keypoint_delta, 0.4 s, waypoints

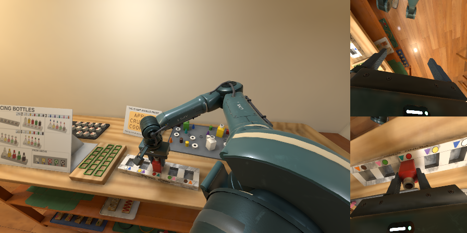R -77 441 334, 3 99 10, -97 0 24, 39. L -318 239 -13, 0 100 0, -67 0 -74, 110. Base. Head -48 31. Camera 519, 0 52 85, 100 0 0

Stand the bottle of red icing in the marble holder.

R500511499462499509538499490 L500500500 B500500500
